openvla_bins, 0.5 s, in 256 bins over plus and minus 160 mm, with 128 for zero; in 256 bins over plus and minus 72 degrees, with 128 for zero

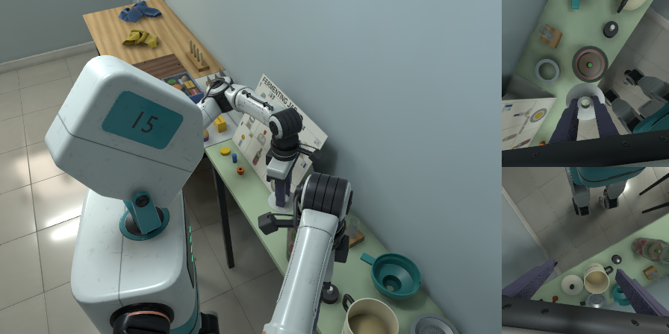R 118 227 731, 5 72 70, 22 -69 69, 128. L 89 84 1080, 3 71 70, -40 65 -65, 31. Base. Camera 1035, -4 -72 -70

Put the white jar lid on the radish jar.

128 128 128 128 128 128 255 172 163 112 128 128 128 0 128 128 128
